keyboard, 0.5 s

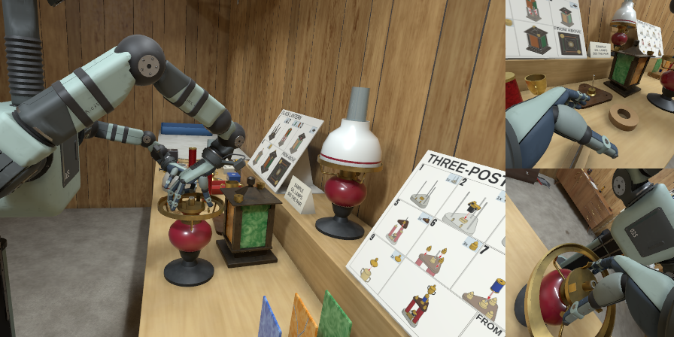R -130 309 792, -1 100 0, -93 -1 -37, 81, tips 12 -8 104, 20 87 105, 5 87 105, -8 34 55. L -240 393 1181, 10 57 -81, -99 0 -11, 81, tips 13 10 103, 18 -89 104, 3 -90 105, -11 -90 102. Base. Camera 502, 2 25 97, 100 -8 0

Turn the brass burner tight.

R> f2 x10 thumb 0 5 1 index 0 -8 0 middle 0 -8 0
